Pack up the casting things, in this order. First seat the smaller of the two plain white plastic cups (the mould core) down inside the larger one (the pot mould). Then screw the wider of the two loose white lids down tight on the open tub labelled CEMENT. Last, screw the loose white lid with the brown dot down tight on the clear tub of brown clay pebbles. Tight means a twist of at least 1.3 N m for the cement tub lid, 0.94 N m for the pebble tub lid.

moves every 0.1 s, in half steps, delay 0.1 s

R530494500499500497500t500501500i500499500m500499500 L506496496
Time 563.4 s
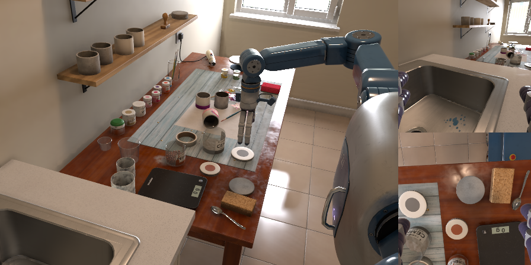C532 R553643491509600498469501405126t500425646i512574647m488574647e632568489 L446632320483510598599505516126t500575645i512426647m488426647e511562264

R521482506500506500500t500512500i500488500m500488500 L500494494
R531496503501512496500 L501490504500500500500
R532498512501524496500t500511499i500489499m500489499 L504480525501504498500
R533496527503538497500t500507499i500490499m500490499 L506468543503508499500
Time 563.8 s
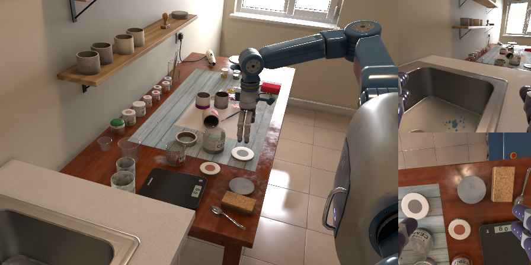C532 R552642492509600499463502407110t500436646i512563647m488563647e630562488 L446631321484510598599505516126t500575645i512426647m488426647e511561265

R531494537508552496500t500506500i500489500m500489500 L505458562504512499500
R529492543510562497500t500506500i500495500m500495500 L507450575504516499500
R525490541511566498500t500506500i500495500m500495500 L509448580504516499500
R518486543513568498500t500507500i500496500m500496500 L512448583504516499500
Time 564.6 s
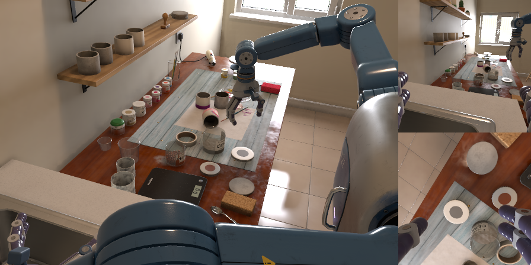C532 R551639510512599506405513470080t500449646i512546647m488546647e623551486 L450612354507503600600503493126t500575645i512426647m488426647e506550285

R489478543521568508500t500500499i500504500m500504500 L536454583503520499500
R481478540522568510500 L540458583503520497500
R476478538521566512500 L539460574501516496500
R469478538522566515500t500499500 L536466564501514498500
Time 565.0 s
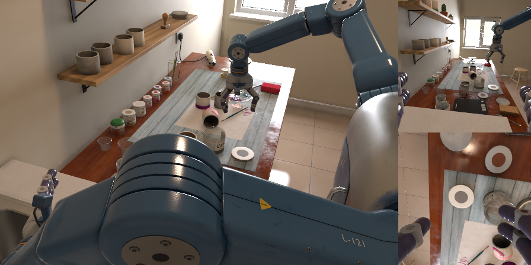C532 R545636520512598515402509520081t500451645i512548647m488548647e612543483 L457603371521501598598501479126t500575645i512426647m488426647e506545299

R462478533521564518500 L528476544501510498500
R454476528522564521500 L521484529503508499500
R444476524523562525500 L514490514
R435478521522562527500
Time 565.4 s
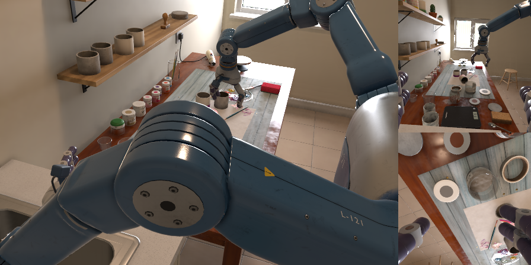C532 R534632528508596525422491562082t500450645i512549647m488549647e599537479 L463599381529500596596500471126t500575645i512426647m488426647e508541308

R429480514521560531500
R421482507520558533500
R415484499517556536500
R407488492515554540500
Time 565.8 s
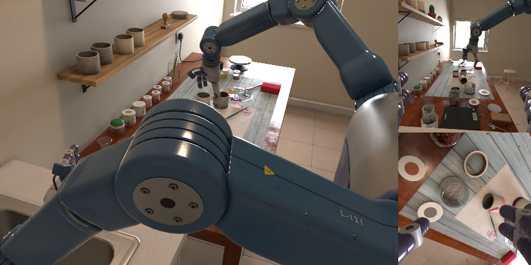C532 R516628531501593537458467585082t500450645i512549647m488549647e584535472 L463599381529500596596501471126t500575645i512426647m488426647e508541309

R404490482513550541500
R405494476508546541500
R405498468506542543500
R408502460504538542500
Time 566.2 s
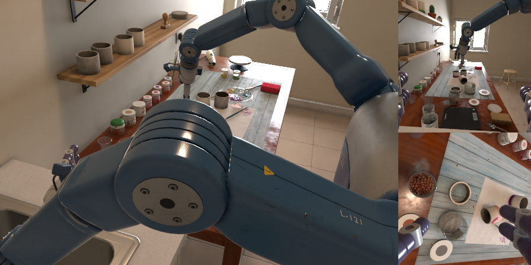C532 R494627528490589545501455589082t500450645i512549647m488549647e569537463 L463599381528500596596501472126t500575645i512426647m488426647e508541309

R413504453500534540500
R415508448498532540500
R421510441494528538500
R423514436493526538500
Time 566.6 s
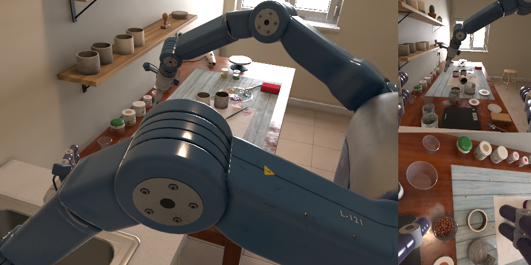C532 R473629518477584549534460585082t500450645i512549647m488549647e557542454 L463599381529500596596501471126t500575645i512426647m488426647e508541309

R427518431490524535500
R433522427488524534500
R445522429487520529500
R456520435489518526500
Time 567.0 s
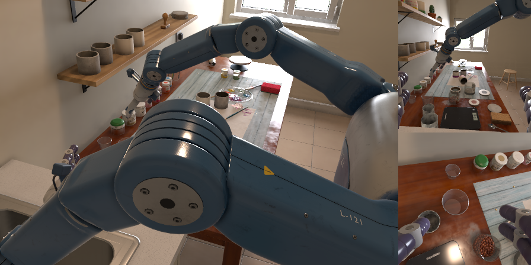C532 R456633504466581547556478580082t500450645i512549647m488549647e548548446 L463599381529500596596501471126t500575645i512426647m488426647e508541309

R470516449491514520500
R486514463493508514500
R504512478495504507500
R515510488
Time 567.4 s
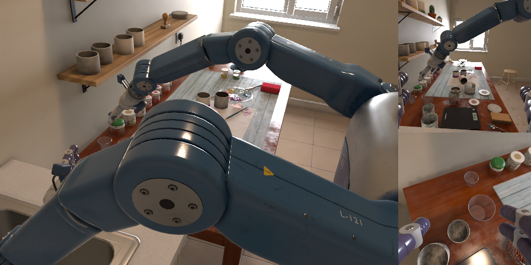C532 R446635495458579545565491576082t500450645i512549647m488549647e544553440 L463599381529500596596501471126t500575645i512426647m488426647e508541309

hold
hold
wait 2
R525512494
R527510495 L505496498
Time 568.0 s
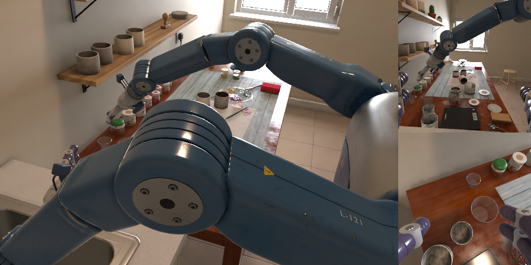C532 R445634495457578545565492576082t500450645i512549647m488549647e544553440 L463599381529500596596501471126t500575645i512426647m488426647e508541309

hold
hold
hold
hold
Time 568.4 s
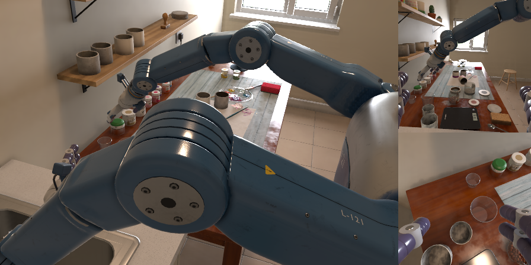C532 R446634495457578545565492576082t500450645i512549647m488549647e544553440 L463598381529500596596501471126t500575645i512426647m488426647e508541309

R524516494 L503502497
R524522494e482574502 L503510497e483554517
R524534494e482588502 L505522498e483566517
R522548493e483600500 L503534499e483578517
R519556494e482608502 L503544499e480586518
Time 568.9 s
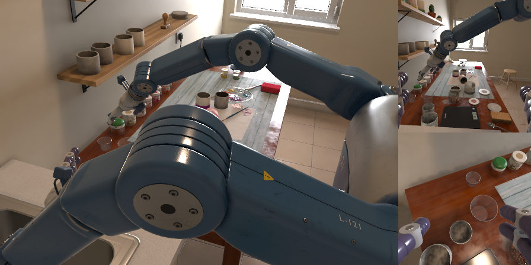C532 R446637495457579545565492576082t500450645i512549647m488549647e544555440 L463601381529500596596501471126t500575645i512426647m488426647e508543309

R519560494e482612502 L503550499e480590518
R519554494501502498500e483608500 L503544497e483586517
R519548494e485604501 L503540497e484584515
R519546494e485604501 L505538498e484582515
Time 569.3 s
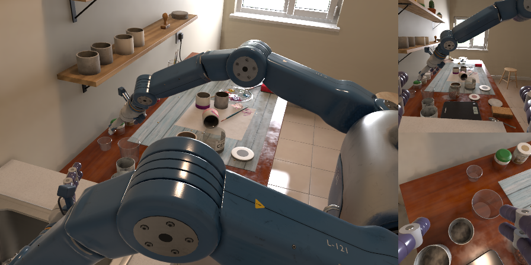C532 R446647495458579545565492576082t500450645i512549647m488549647e544565440 L463611381529500596596501471126t500575645i512426647m488426647e507553309

R518546496501500498500e484604503 L505540498e484582515
R517546495e484602503 L505540498e484582515
R516540497500500500500e485598501 L503536499e484578515
R517542495e485598501 L503536499e484580515
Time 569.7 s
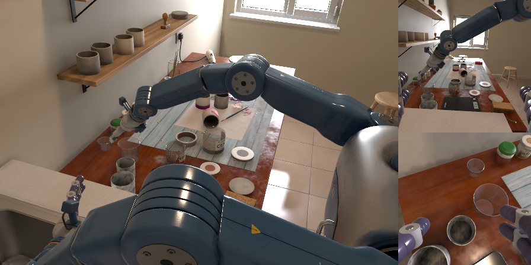C532 R446655495457579545565492576082t500450645i512549647m488549647e544574440 L463620381529500596596501471126t500575645i512426647m488426647e507561309

R517540495e485600501 L503536497e484580515
R517540495e485600501 L505536498e484580513
R514542497e485602501 L503540497e484582513
R514542497e485602501 L503540499e484582515
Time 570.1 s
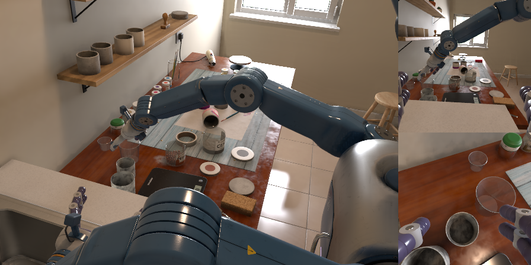C532 R446663495457579545565492576082t500450645i512549647m488549647e544582440 L463627381529500596596501471126t500575645i512426647m488426647e507570309

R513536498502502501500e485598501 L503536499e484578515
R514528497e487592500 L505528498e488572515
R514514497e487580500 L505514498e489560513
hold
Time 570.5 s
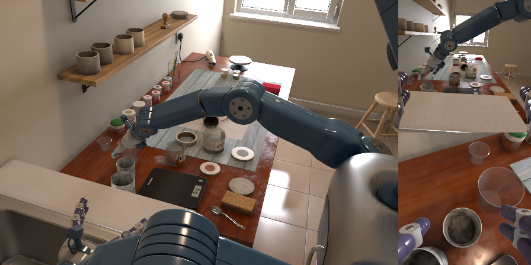C532 R446671495457578545565492575082t500450645i512549647m488549647e544590440 L463636381529500596596500471126t500575645i512426647m488426647e507578309

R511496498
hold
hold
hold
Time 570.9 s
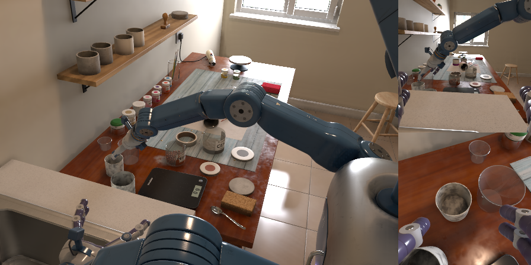C532 R446672495457578545565492575082t500450645i512549647m488549647e544591440 L463636381529500596596501471126t500575645i512426647m488426647e508579309

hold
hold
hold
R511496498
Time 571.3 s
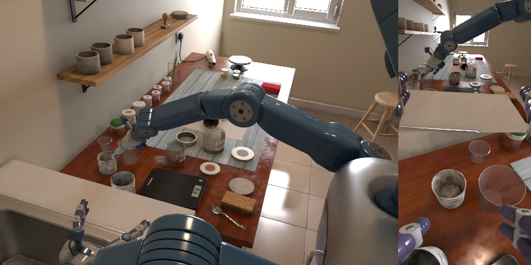C532 R446672495457578545565492575082t500450645i512549647m488549647e544591440 L463636381529500596596501471126t500575645i512426647m488426647e508579309

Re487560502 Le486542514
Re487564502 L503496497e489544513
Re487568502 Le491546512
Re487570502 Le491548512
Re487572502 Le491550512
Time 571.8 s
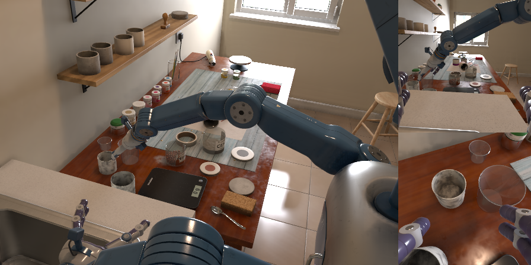C532 R446672495457578545565492575082t500450645i512549647m488549647e544592440 L463636381529500596596500471126t500575645i512426647m488426647e509580309

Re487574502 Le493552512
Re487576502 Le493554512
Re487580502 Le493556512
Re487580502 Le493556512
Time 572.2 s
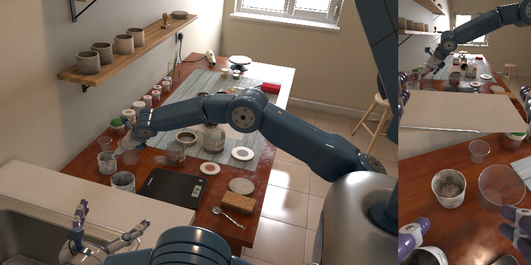C532 R446672495457578545565492575082t500450645i512549647m488549647e546596439 L463636381529500596596501471126t500575645i512426647m488426647e511583308

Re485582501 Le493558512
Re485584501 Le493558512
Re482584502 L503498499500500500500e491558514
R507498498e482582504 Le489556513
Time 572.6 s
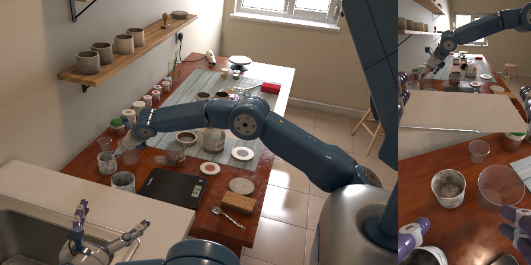C532 R446672495457578545565492575082t500450645i512549647m488549647e548601439 L463636381529500596596501471126t500575645i512426647m488426647e515588307

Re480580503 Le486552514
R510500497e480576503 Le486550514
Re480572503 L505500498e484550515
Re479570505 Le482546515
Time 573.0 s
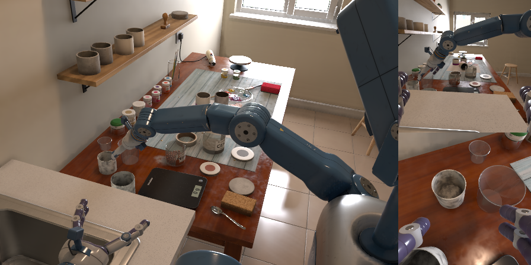C532 R446672495457578545565492575082t500450645i512549647m488549647e548606438 L463636381529500596596500471126t500575645i512426647m488426647e517591306

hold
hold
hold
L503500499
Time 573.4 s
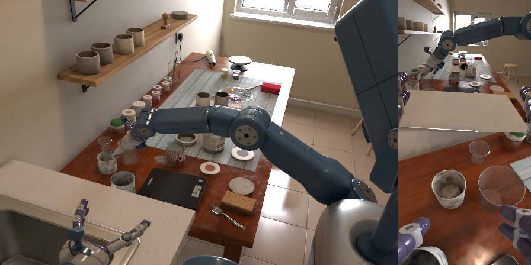C532 R446672495457578545565492575082t500450645i512549647m488549647e549608438 L463636381529500596596500471126t500575645i512426647m488426647e518593306

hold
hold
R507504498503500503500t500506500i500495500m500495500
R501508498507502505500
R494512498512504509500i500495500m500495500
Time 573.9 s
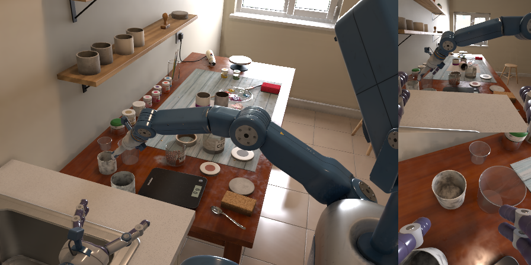C532 R446673495456577546565492575078t500452645i512547647m488547647e549608438 L463636381529500596596500471126t500575645i512426647m488426647e518593306

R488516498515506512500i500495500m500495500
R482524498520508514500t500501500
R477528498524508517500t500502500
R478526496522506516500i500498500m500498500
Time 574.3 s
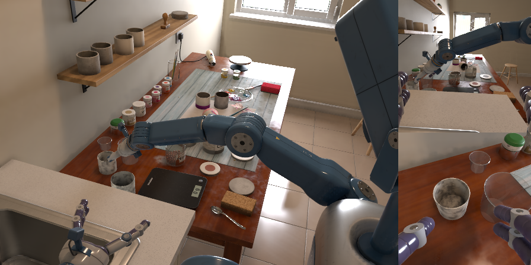C532 R441677496453568556569489571069t500456645i512542647m488542647e546611436 L463636381529500596596500471126t500575645i512426647m488426647e518593306

R484520496518506515500t500507500i500495500m500495500
R495512496513504511500t500501500i500499500m500499500
R501508496510502508500i500501500m500501500
hold
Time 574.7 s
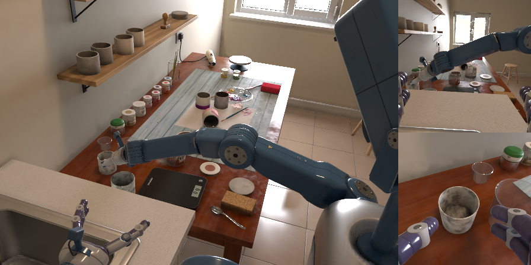C532 R435680496450557565573487568063t500459645i512539647m488539647e542619433 L463636381529500596596500471126t500575645i512426647m488426647e518593306

hold
hold
hold
R516496497501498498500t500506500i500494500m500494500
R514496497501492496500t500512500i500488500m500488500
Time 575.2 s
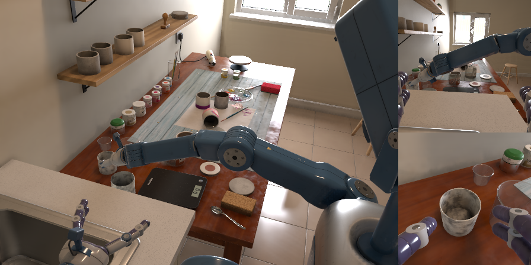C532 R435681496449556566573487567066t500458645i512541647m488541647e541621433 L463636381529500596596500471126t500575645i512426647m488426647e518593306

R514492497503482492500t500512500i500488500m500488500
R514488497502474488500t500512500i500488500m500488500
R513484498502468484500t500512500i500488500m500488500
R511482500503462480500t500512500i500488500m500488500
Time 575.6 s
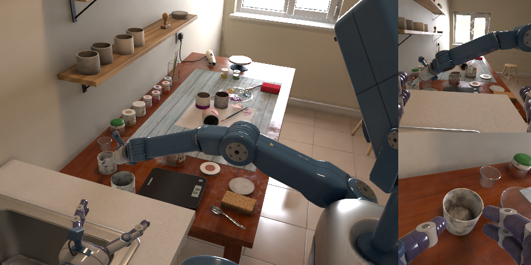C532 R435680496444559559561481577039t500472646i512527647m488527647e543618435 L463636381529500596596500471126t500575645i512426647m488426647e518593306

R509482499505460481500t500503499i500497499m500497499
R510484497506460483500t500511497i500492498m500492498
R508486496510458484500t500504499i500497499m500497499
R507488498513458488500t500512497i500491498m500491498
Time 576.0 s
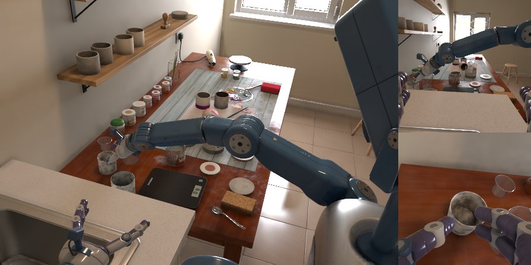C532 R434676496438565544534472590019t500483644i512518646m488518646e546615439 L463636381529500596596500471126t500575645i512426647m488426647e518593306

R503492499515458493500t500499502i500499501m500499501
R501496498517458495500t500503499i500497499m500497499
R499502497520460499500t500496502i500503501m500503501
R497504497520460503500t500497501i500501501m500501501
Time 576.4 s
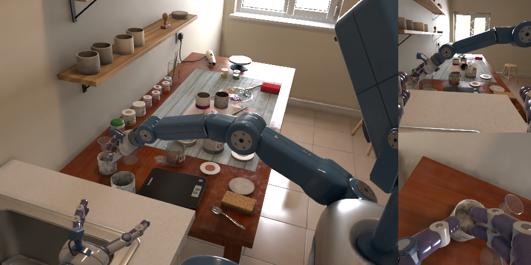C532 R432675496430564532505460592011t500487644i512514645m488514645e547615443 L463636381529500596596500471126t500575645i512426647m488426647e518593306

R495506496521460508500
R494510493520460509500
R496514494519464511500
R500512494517470512500
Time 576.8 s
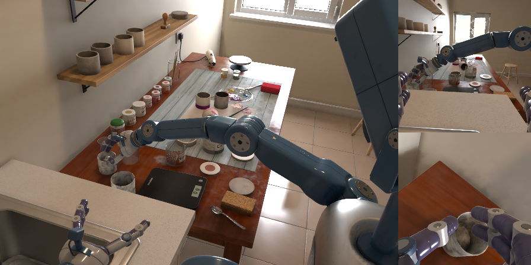C532 R428677496420557520483447583015t500484645i512516646m488516646e548619447 L463636381529500596596500471126t500575645i512426647m488426647e518593306

R505506491513478511500
R510504491507486509500
hold
R518500492501498503500
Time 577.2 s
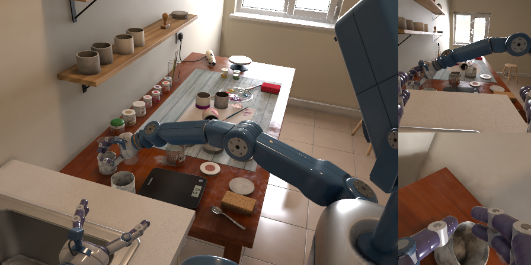C532 R425679496415551513476440576015t500484645i512516646m488516646e547625450 L463636381529500596596500471126t500575645i512426647m488426647e518593306

hold
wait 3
R519498490
R519498488
hold
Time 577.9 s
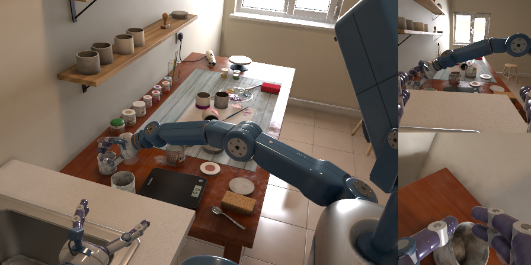C532 R425679496415551514476440576015t500484645i512516646m488516646e547626450 L463636381529500596596500471126t500575645i512426647m488426647e518593306

hold
hold
R519502490
R519506490
R521514489
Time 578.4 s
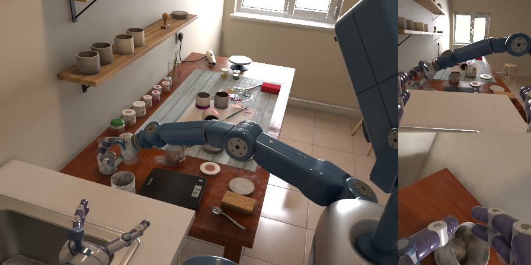C532 R425679496415551514476440576015t500484645i512516646m488516646e547625450 L463636381529500596596500471126t500575645i512426647m488426647e518593306

R521518489
R521520489
R521518489499498502500
R521514489
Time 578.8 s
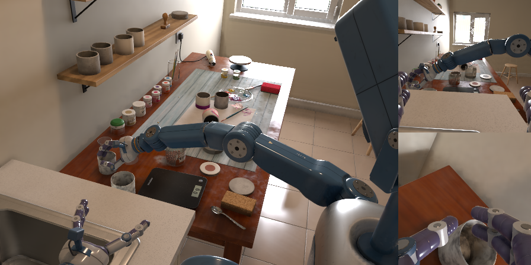C532 R426683495415551514476440576015t500484645i512516646m488516646e547627450 L463636381529500596596500471126t500575645i512426647m488426647e518593306

R521510490
hold
hold
hold
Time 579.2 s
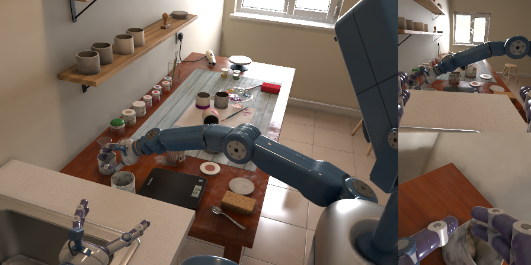C532 R426685495415550513476440576015t500484645i512516646m488516646e547628450 L463636381529500596596500471126t500575645i512426647m488426647e518593306

hold
Rt500504500i500495500m500495500
R521498490
Rt500504500i500495500m500495500
Rt500504500i500495500m500495500
R521498490t500504500i500495500m500495500
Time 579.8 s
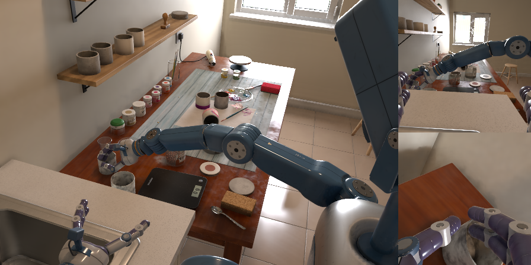C532 R426685495415550513476440576008t500487645i512511647m488511647e547628450 L463636381529500596596500471126t500575645i512426647m488426647e518593306

Rt500504500i500495500m500495500
Rt500504500i500495500m500495500
Rt500504500
Rt500503499i500498499m500497499
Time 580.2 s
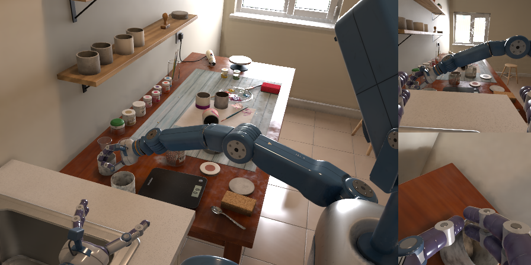C532 R426685495415550513476440576000t500491645i512506647m488507647e547628450 L463636381529500596596500471126t500575645i512426647m488426647e518593306

Rt500506497i500496498m500494497
Rt500509495i500493496m500491495
Ri500494497m500492496
Rt500509496i500494497m500492496
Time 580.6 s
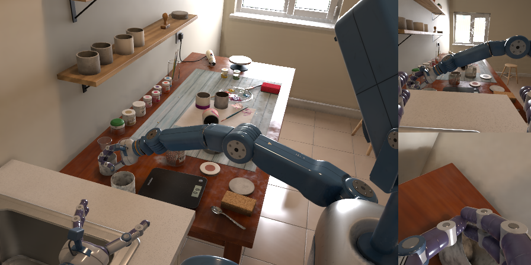C532 R426685495415550513476440576000t500494645i512503646m488505646e547628450 L463636381529500596596500471126t500575645i512426647m488426647e518593306

Rt500506497i500496498m500494497
Rt500502499i500499499m500498499
Rt500498500i500501500m500501500
Rt500496500i500503500m500503500
Rt500495500i500505500m500505500
Rt500491501i500509501m500509500
